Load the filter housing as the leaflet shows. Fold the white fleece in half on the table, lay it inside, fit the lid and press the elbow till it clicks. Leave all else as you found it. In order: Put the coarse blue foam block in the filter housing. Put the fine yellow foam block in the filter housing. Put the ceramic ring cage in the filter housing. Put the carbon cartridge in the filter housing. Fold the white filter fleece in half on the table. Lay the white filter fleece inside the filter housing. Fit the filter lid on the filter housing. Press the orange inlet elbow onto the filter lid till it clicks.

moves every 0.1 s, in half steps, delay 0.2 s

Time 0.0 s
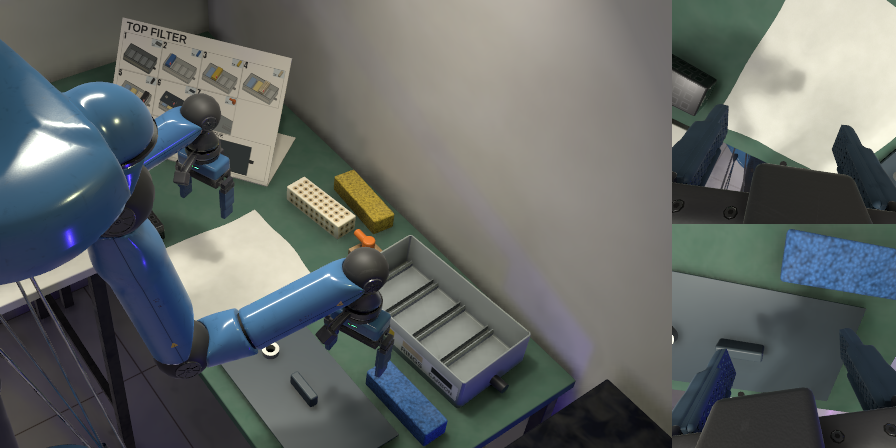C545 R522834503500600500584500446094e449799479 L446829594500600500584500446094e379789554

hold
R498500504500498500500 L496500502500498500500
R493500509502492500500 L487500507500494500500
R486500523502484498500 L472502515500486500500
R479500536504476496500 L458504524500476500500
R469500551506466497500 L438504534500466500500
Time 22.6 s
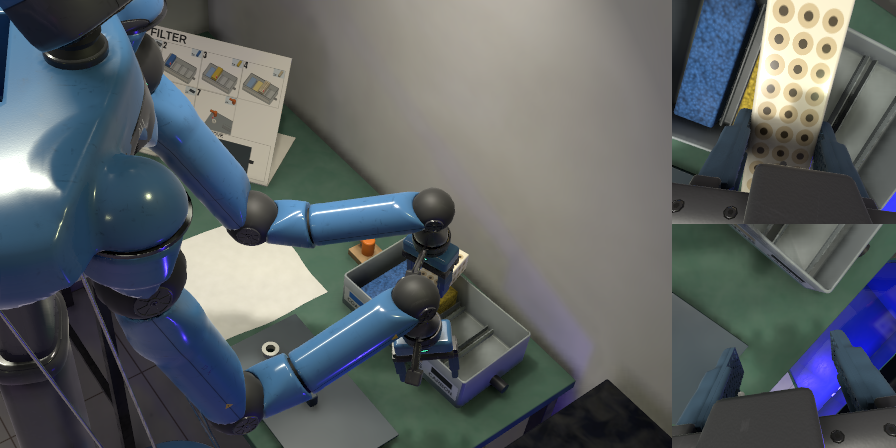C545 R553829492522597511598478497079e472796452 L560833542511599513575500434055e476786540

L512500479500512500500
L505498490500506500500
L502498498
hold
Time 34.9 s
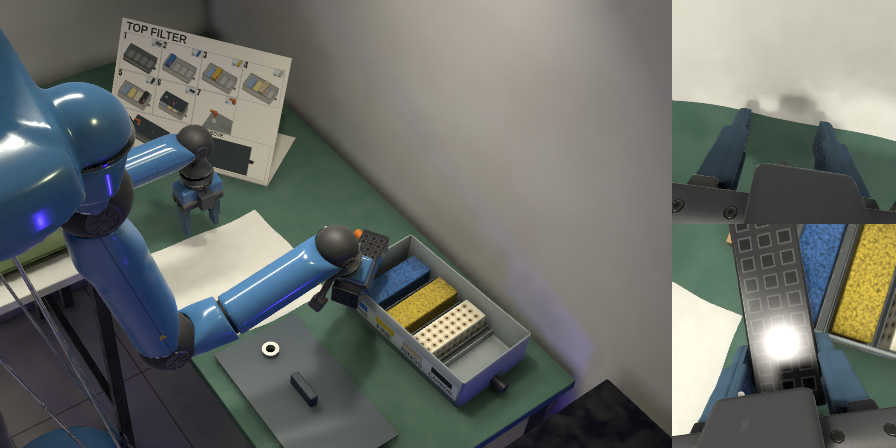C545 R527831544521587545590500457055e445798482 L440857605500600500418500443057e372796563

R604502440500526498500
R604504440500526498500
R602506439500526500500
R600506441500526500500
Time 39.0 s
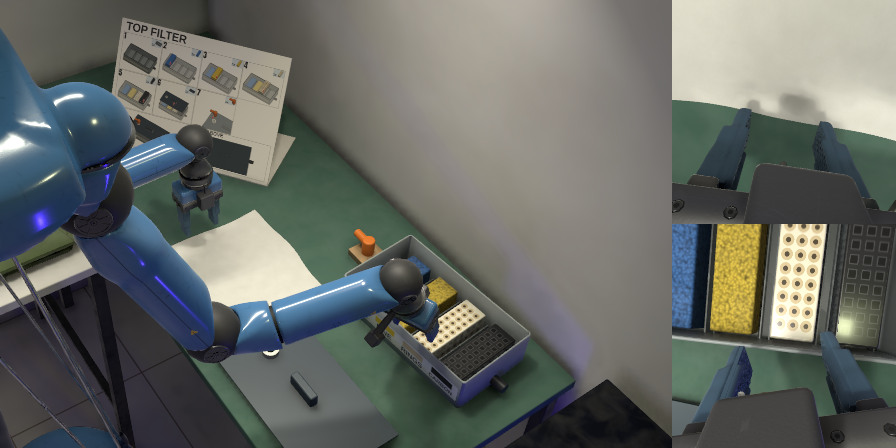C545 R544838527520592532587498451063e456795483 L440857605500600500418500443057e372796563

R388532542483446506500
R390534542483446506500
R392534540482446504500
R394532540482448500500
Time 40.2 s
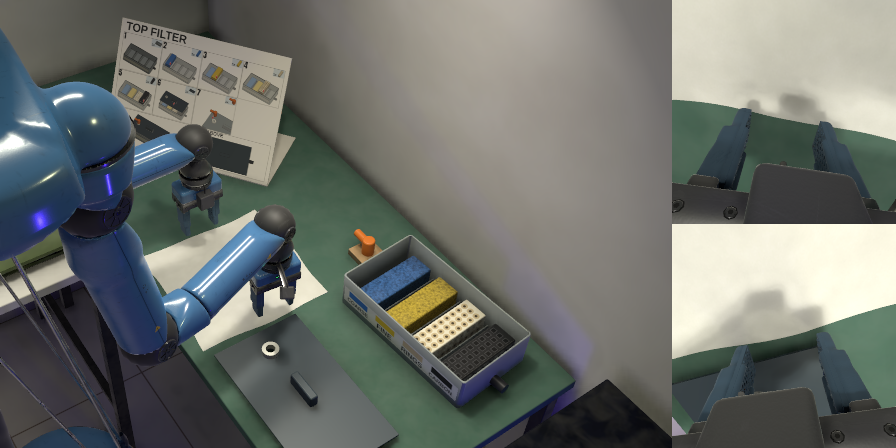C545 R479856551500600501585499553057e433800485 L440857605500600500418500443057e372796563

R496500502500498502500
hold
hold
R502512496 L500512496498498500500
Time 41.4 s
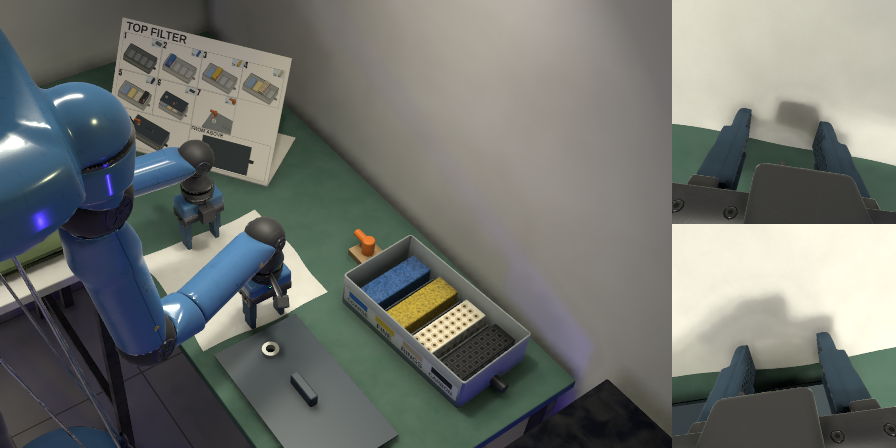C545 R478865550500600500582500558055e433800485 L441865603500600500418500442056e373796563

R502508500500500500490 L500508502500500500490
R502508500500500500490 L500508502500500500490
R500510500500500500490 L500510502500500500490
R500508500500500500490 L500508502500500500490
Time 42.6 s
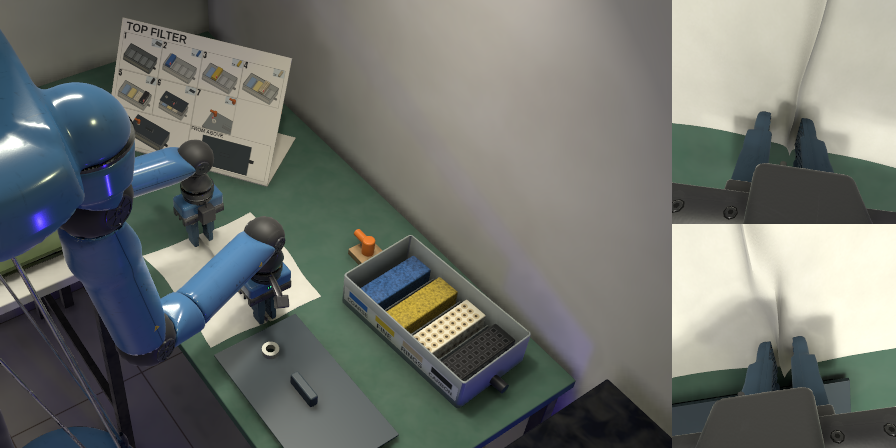C545 R478865550500600500582500558010e433800485 L441865603500600500419500442017e373796563

L500506502500500500495
hold
L500504502500500500500
hold
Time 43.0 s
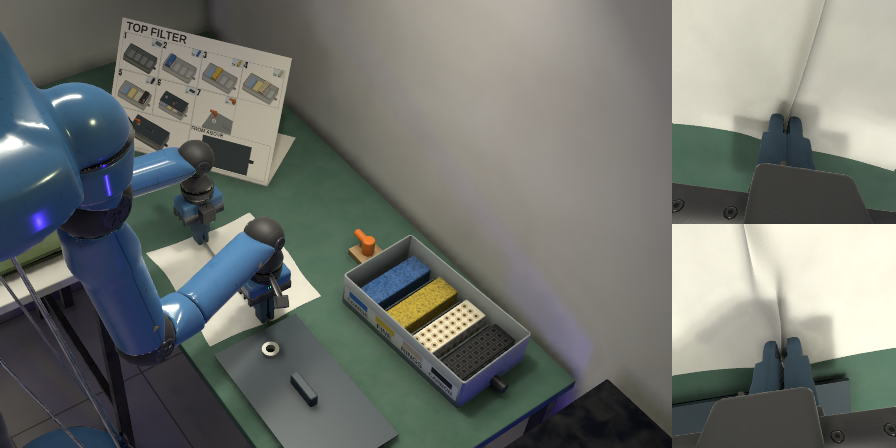C545 R478865550500600500582500558006e433800484 L441865603500600500419500442002e373796563

hold
R502496500 L502496502
R502484500 L502484502
R504464502 L504464504
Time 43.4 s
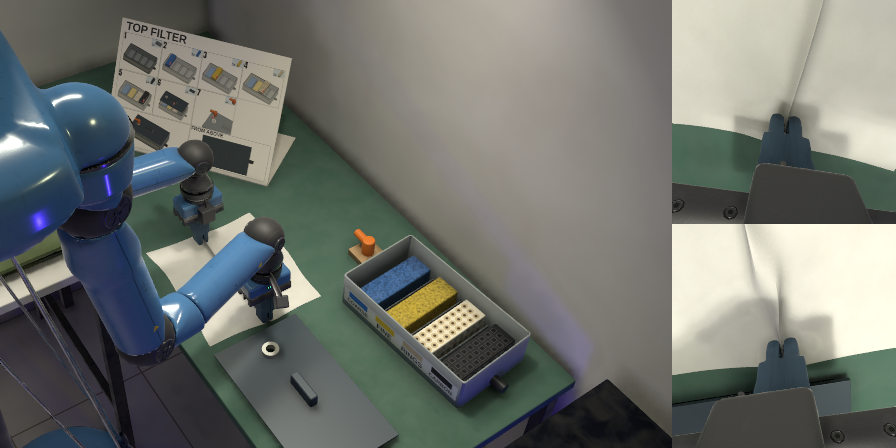C545 R478865550500600500582500558002e433800484 L441865603500600500419500442002e373796563

R506446505 L506446505
R511432507502500496500 L511432509502500496500
R517422512505500492500 L517422512505500492500
R523416516507500489500 L523416516507500489500
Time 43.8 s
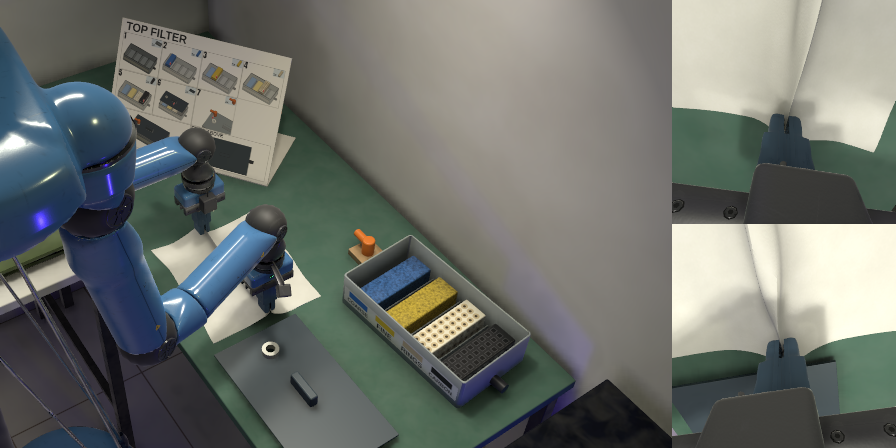C545 R480854551501600501582498558002e434800485 L442854604501600500419501442002e373796563

R526414519509500487500 L526414521509500487500
R530414521509500487500 L530412523509500487500
R534414523507500489500 L534414525509500489500
R543426530505500490500 L543428530507500493500
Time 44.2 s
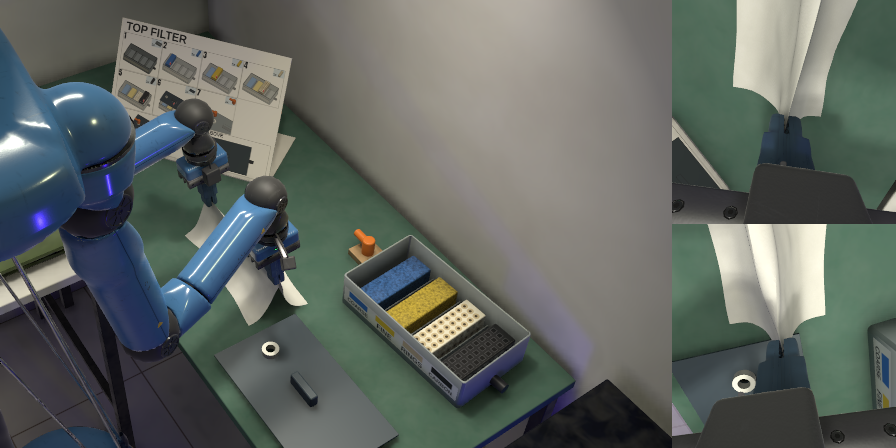C545 R485835555511599508581487557002e435799488 L448835608511599507419513442002e375795564

R553444537 L553444537504500496500
R562466544500500500500 L560466544500500500500
R562486544498500504500 L560486544498500504500
R538516528 L538516528498500504500
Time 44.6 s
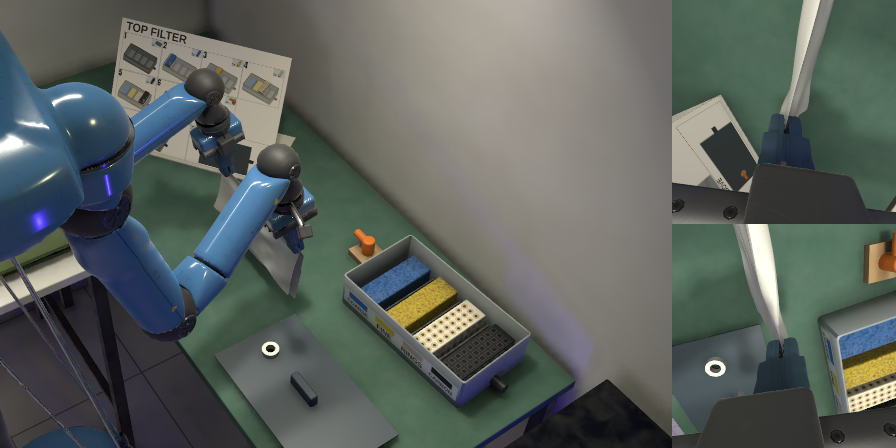C545 R496823563514599510580483557002e444795498 L459823616514599510420517443002e386789571

R509540507 L509540507
R485550487502500498500 L485550489502500498500
R470550477504500496500 L470550477503500494500
R462552474505500494500 L462552472505500494500
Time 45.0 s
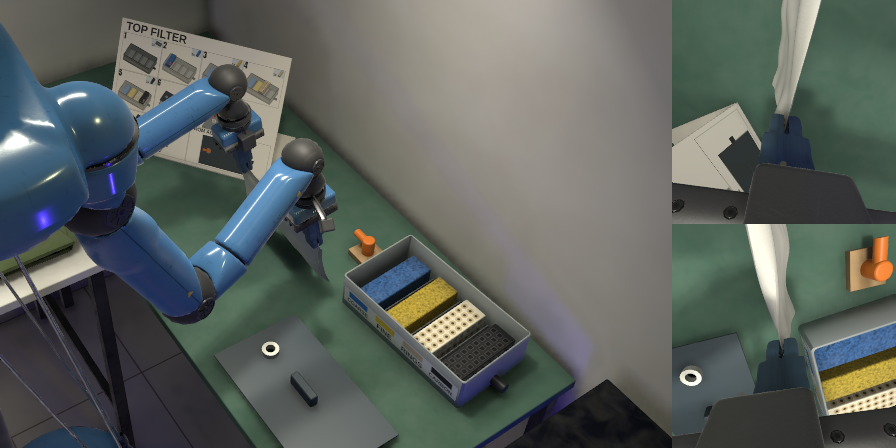C545 R501830566513599509581485557002e446794500 L463830619512599509420515443002e389787573

R462554474505500492500 L462556474505500494500
R462558474505500492500 L462558474505500492500
R462558472505500492500 L460556472505500492500
R461554470505500492500 L461552470507500493500
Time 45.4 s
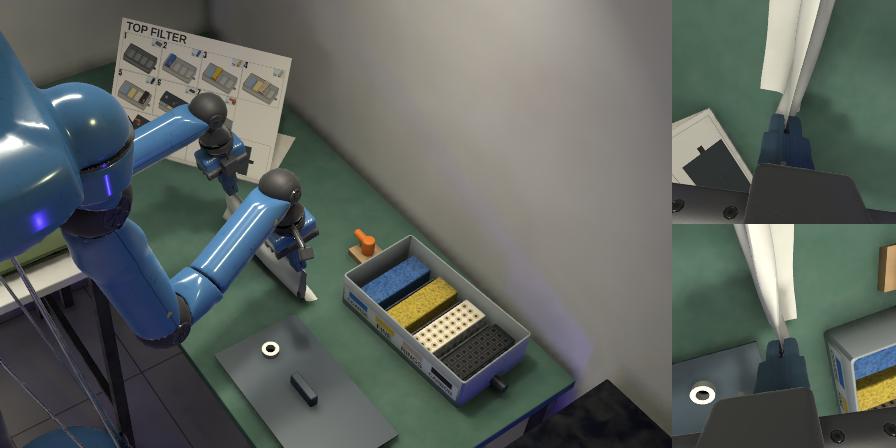C545 R492842560518598512580479556002e437799489 L455842613517598512420521443002e377794565

R459550470507500493500 L459550470507500493500
R457544470507500491500 L457546470507500491500
R457540470507500491500 L457542470507500491500
R457536470507500491500 L459536470507500491500
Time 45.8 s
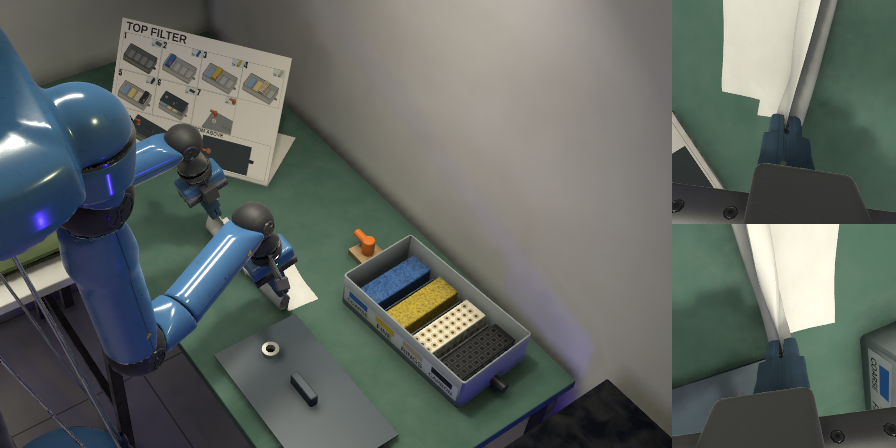C545 R483853554524596516578471555002e427801476 L446853607523596516422528444002e363799557

R459534470507500491500 L459532470505500490500
R460532472507500491500 L461530470505500490500
R462526474505500492500 L462528474507500491500
R472518481505500494500 L472520481
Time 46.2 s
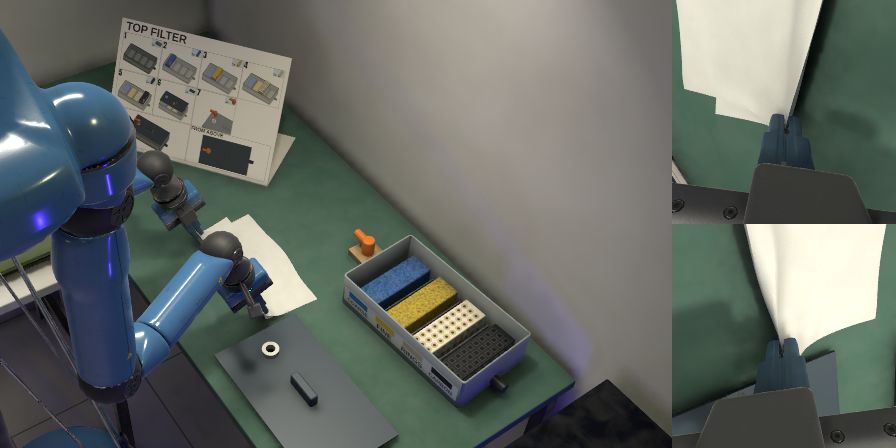C545 R474861548530593521576463554002e421800464 L437860600530593521424536446002e350801549

R483512488502500496510 L483512488502500496510
R493508493 L493506493
R496504496500500502522 L494504495500500502522
R492502495495500510500 L492502495493500509500
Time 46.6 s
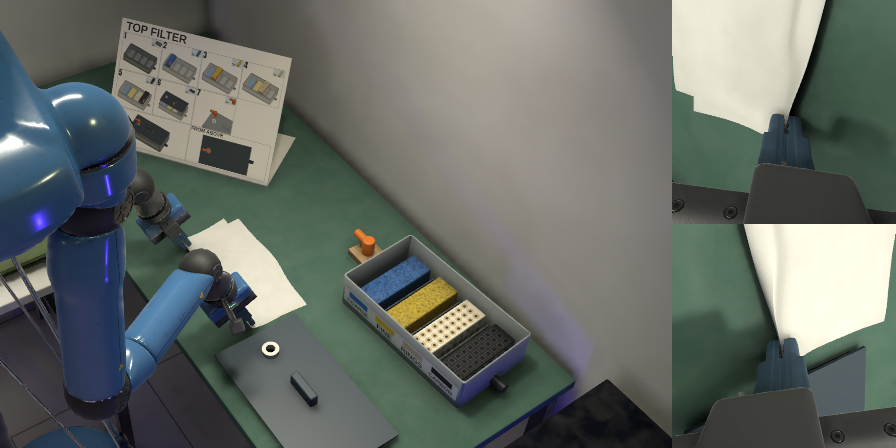C545 R470864544533591523575459553002e419800458 L432864597533591523426540447002e343801545

R489500493488500519519 L491502493486500519512
R485504489481500526500 L487504491482500524500
R485506489479500528500 L483506488479500528500
R481504488477500530500 L481504488479500530500
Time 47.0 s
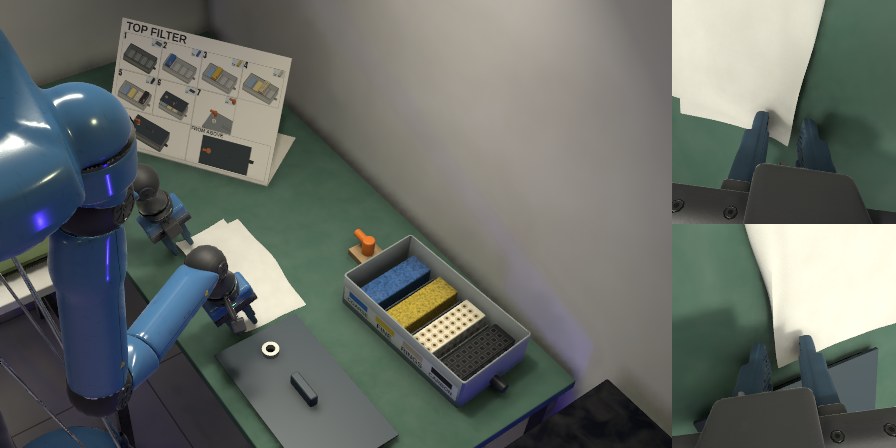C545 R468864543522596516579473555027e420800462 L430864596522596515422526444028e348801548

R479500486479500528514 L481500486479500528514
R487488491486500521500 L487488491486500521500
R496478498493500511504 L496476498493500511503
R509466507 L510466505495500506500
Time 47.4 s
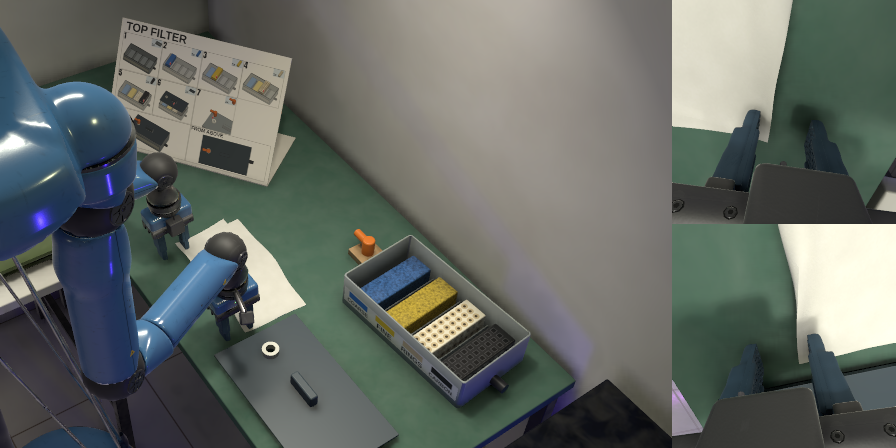C545 R464864540502600501582497558042e423801470 L427864593502600501419503442042e356800552

R517462512498500502500 L519462512
R515474509 L515474511
hold
hold
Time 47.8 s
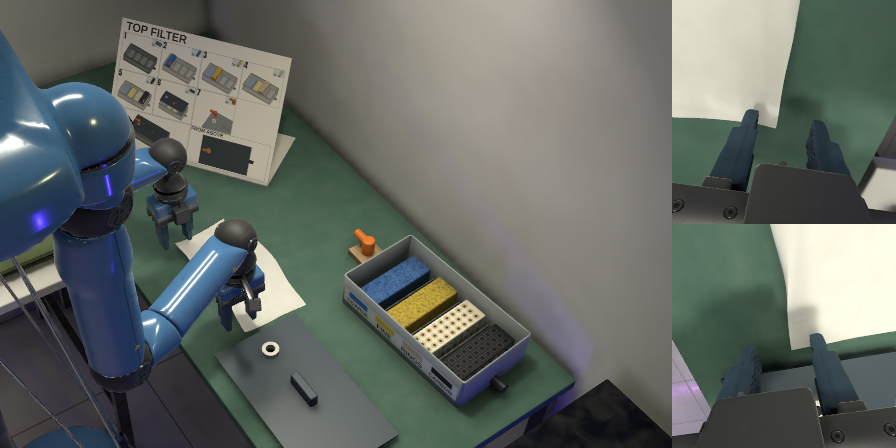C545 R467857542500600500582500558045e426801473 L429857595500600499419499442045e360800555

hold
hold
hold
R500500502500504500500 L500500500500496500500
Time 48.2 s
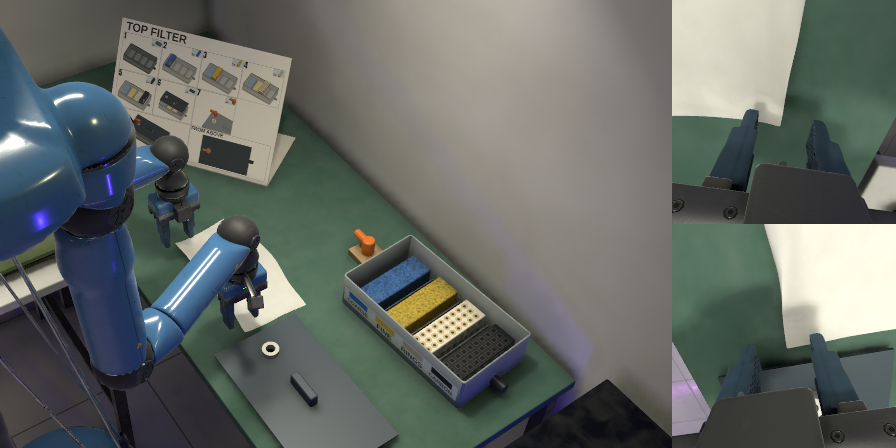C545 R467857542500600500582500558045e426801474 L429857595500600499419500442045e360800555

R500500502500508500500 L502500500500492500500
R500500502500516500500 L502500498500484500500
R500500502500526500500 L502500498500474500500
R500500502500536500500 L500500498502464500500
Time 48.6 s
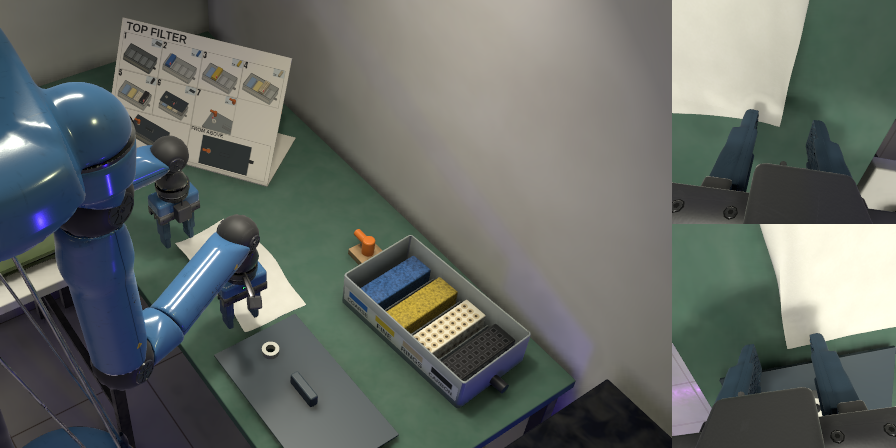C545 R467857542500600500585500552045e426801474 L429857595500600499423499436045e360800555

R498498504500544500500 L502498498502456500500
R497498506500552500500 L504498498500446500500
R499500506502560500500 L504500498500440500500
R499500506502564500500 L502500496500436500500
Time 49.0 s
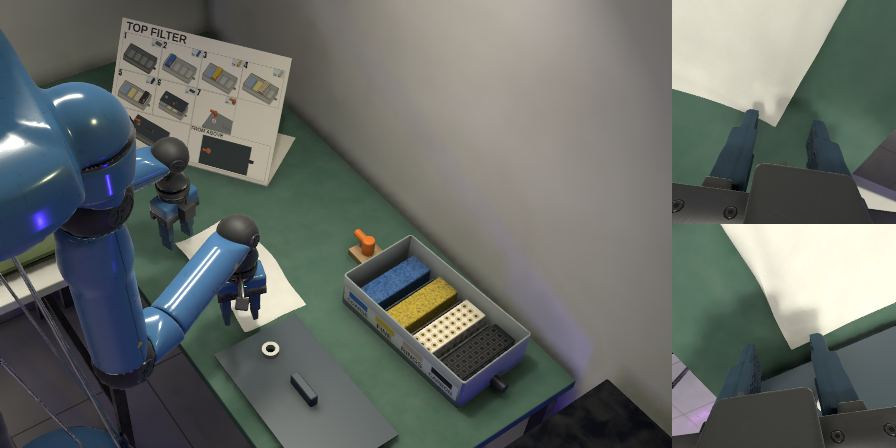C545 R466857543500600500598500522045e426801474 L430857595500600500448500415045e361800555

R498500504500566500500 L504500496500434500500
R497498506500566500500 L504500496500432500500
R499500506500566500500 L504500496500432500500
R500500504500566500500 L502500496500434500500
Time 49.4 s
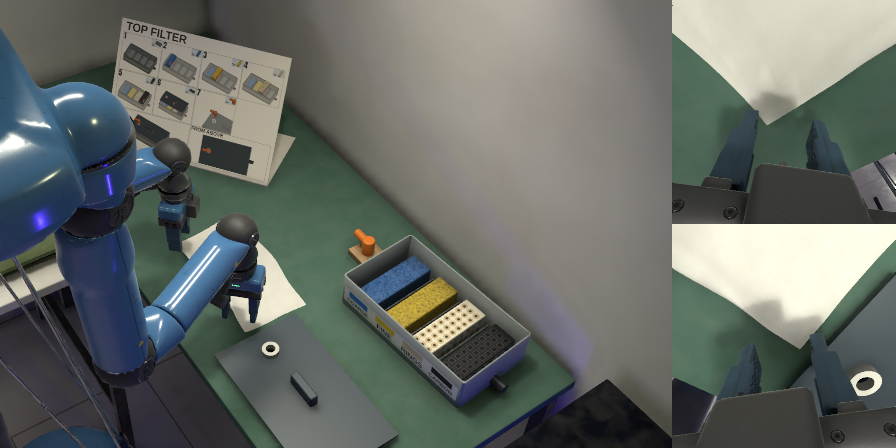C545 R466857544500600500596500472045e426801475 L431857594500600500495500400045e361800555

R498500504500562500500 L502500498500438500500
R498500504500554500500 L502500498500446500500
R500502504500548500500 L504500498500454500500
R500510502500536500500 L502510498500464500500
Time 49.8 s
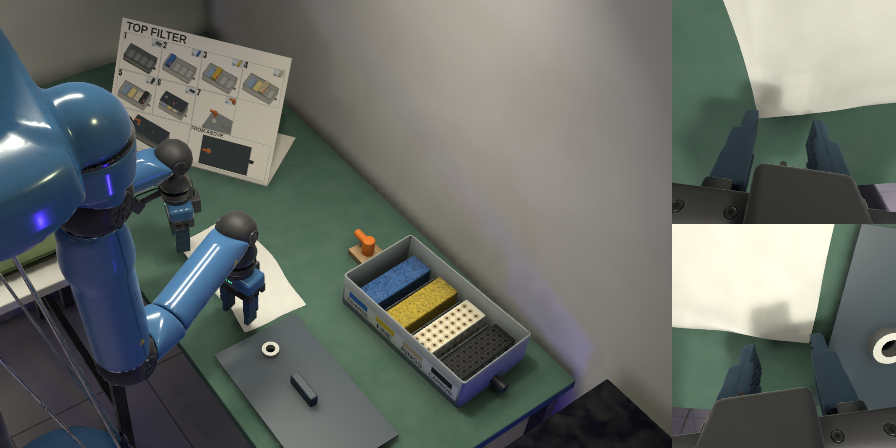C545 R466857546500600500571500429045e427801475 L432857593500600500544500410045e361800555

R500522502500524500500 L502522498500474500500
R500530502500512500500 L500530498500486500500
R500532500 L500532500
R500528500 L500528500
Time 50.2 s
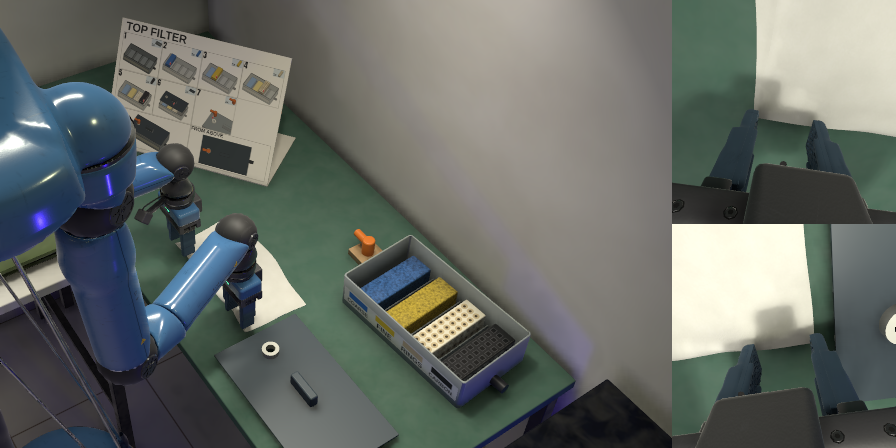C545 R466862546500600500559500419045e427801476 L432862593500600500559500419045e362800555

R500520500502500500490 L500520500500502500490
R498512498 L500510498
R496508500500500500490 L500508498500500500490
R496508502498500502490 L502508496
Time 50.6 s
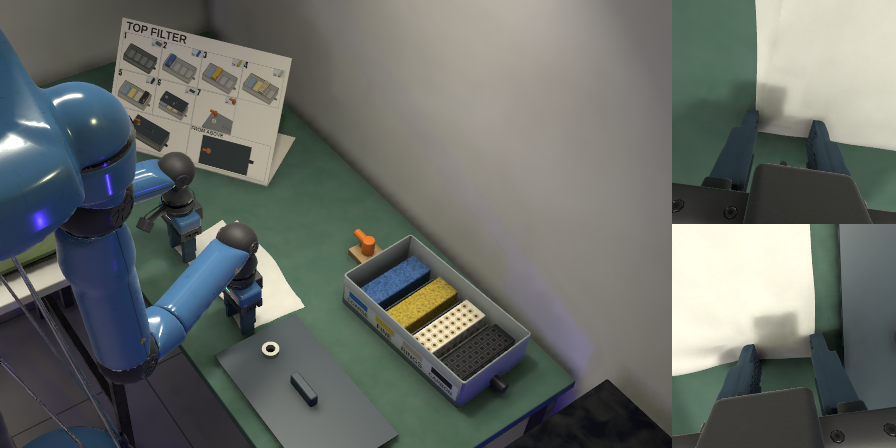C545 R466865546501600501558500419040e427801476 L432865593500600500558500419044e362799555

R496508504498500502490 L503508494
R498508504498500502490 L502508496500500502490
R498508504500498502490 L502508496500500500490
R498508502500500500490 L500508498500500500490
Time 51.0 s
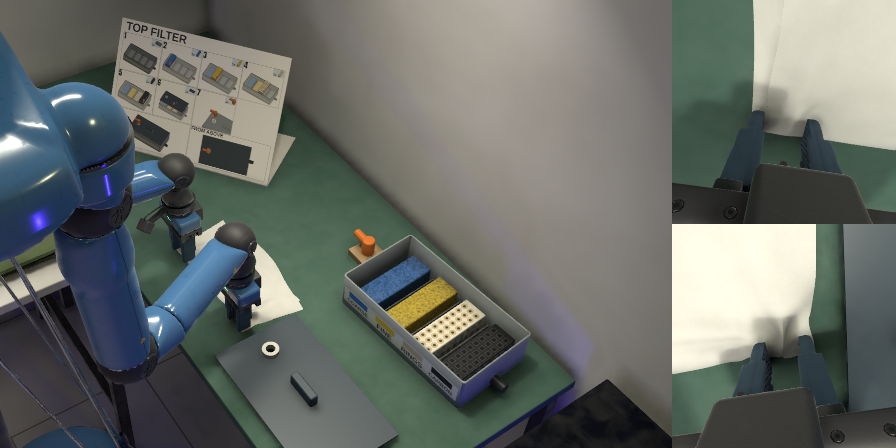C545 R465865547500600500558500419022e427801477 L433865592500600500558500419027e362799555

R498506502498500500491 L500508496500500502490
R498506502498500502494 L500506498500500502491
R500504502498500502495 L500504500500500502491
R500504500 L500504502500500502494
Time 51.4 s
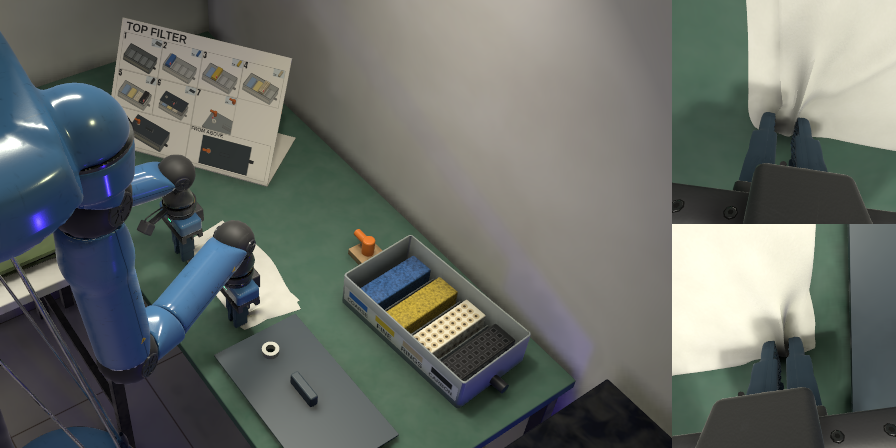C545 R465865548500600501558500419009e427801477 L433865591501600501558500419011e362800555

hold
hold
R502494500 L499494506
R504482500 L501482506
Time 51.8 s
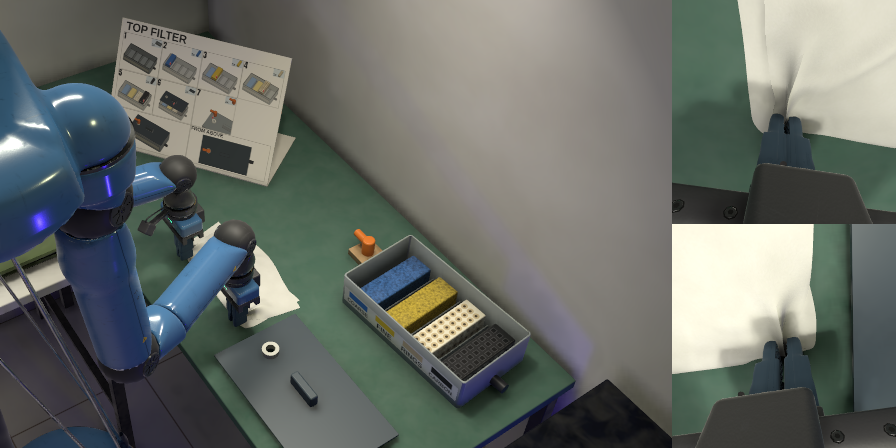C545 R465865548500600500558500419007e427801477 L433865591500600500558500418003e362799555

R508460503500500498500 L505460509
R510440505 L507440511502498498500
R516424505503500494500 L511424513505498494500
R521414510505500490500 L517414516507500493500
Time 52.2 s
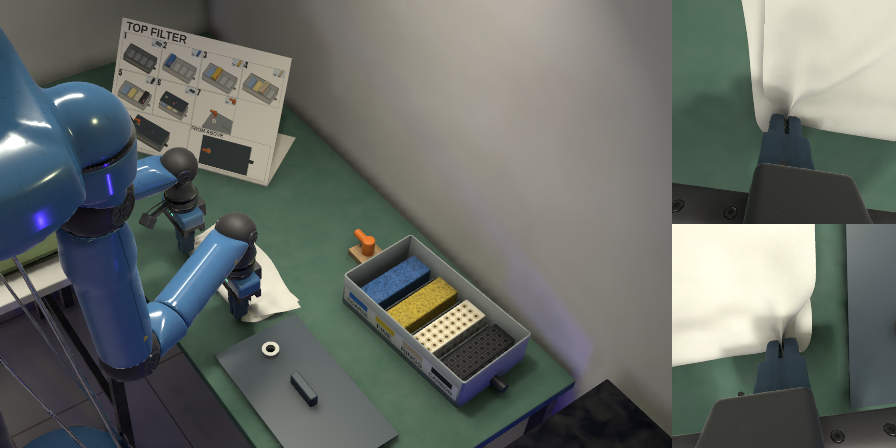C545 R466857549500600501558501419003e428801478 L435857592501600500558500419002e363799555

R527408513507500487500 L522406520511500489500
R531406517510500483500 L526404525513498485500
R534406519510500481500 L530406527513498485500
R536406521510500481500 L531406529513500485500
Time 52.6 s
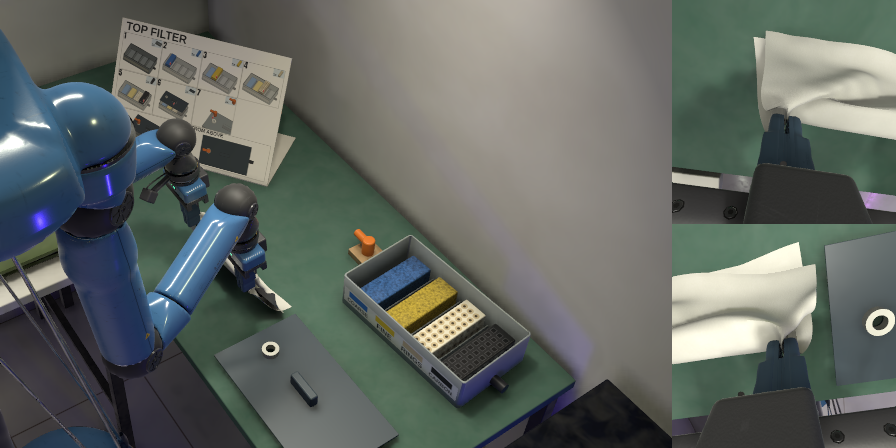C545 R471838552509599508559501419003e429801480 L440838595510599507558499418002e365799556

R540410524510500481500 L535410531514500483500
R542416526512502481500 L537416532514498483500
R540426524510502483500 L535424531514498483500
R536438520507500485500 L532436527511498485500
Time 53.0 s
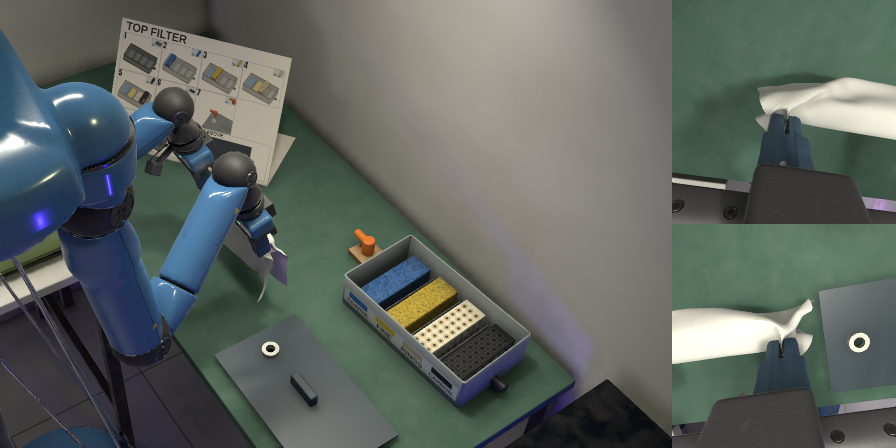C545 R479819558522596517559501419002e432800486 L448819601523596516558500418002e370797559

R527454515505500488500 L522456520509498491500
R517472508505502492500 L513470515507498495500
R510486501
L499494506
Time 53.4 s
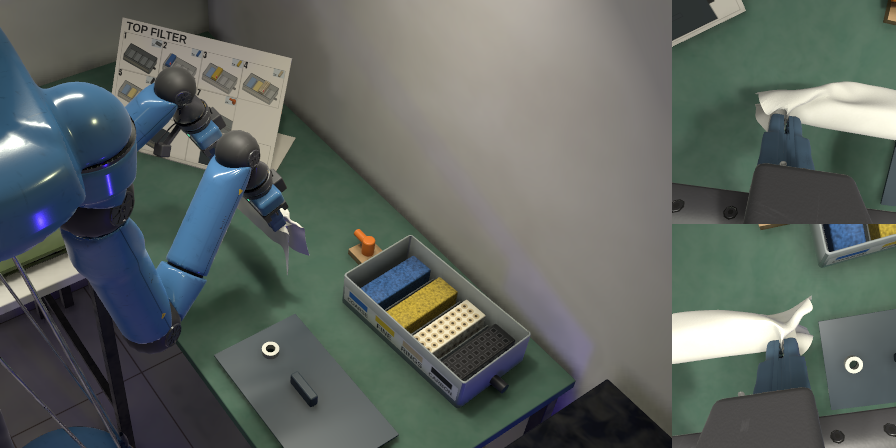C545 R484809562530593522559501419002e435799490 L453809605530593521558500419002e375796561

hold
L498498504
hold
B501499498
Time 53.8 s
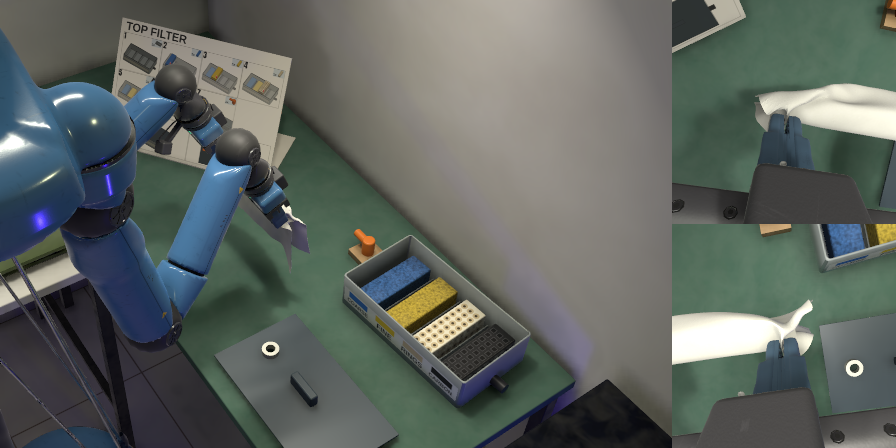C545 R485808562530593523559501419003e435799491 L454808605531593521558500419002e375796562

B506496491
B513492480
B520488469
B525484460
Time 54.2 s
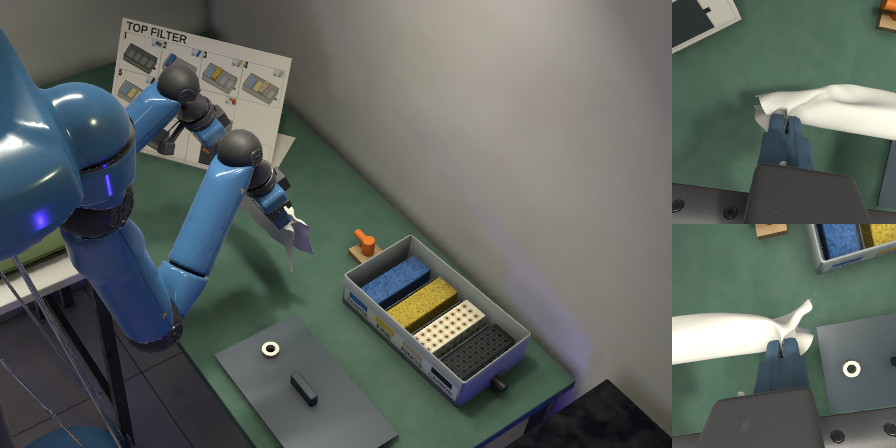C545 R490808559531592522555501417003e438799490 L461808603532593520555499416002e380796562

B529480454
B532478450
B532479449
B530480450
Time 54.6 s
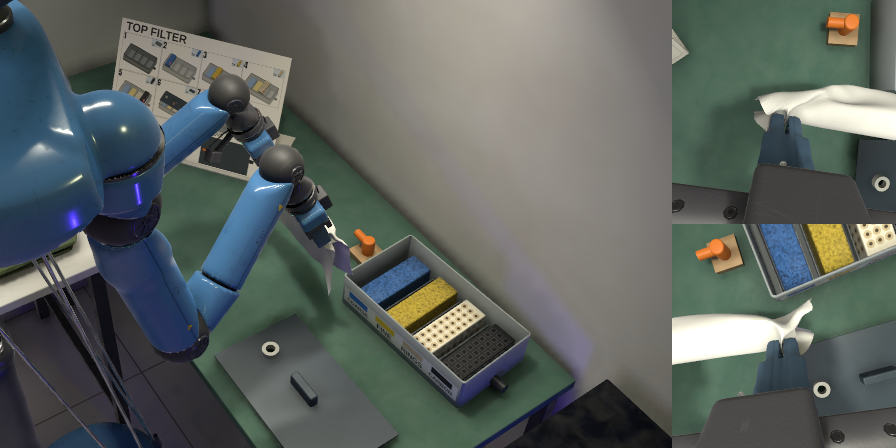C545 R512809546533593518545501411003e451799483 L489809594534593516544499410002e403796563

B528481454
B524484461
B519488469
B512492479
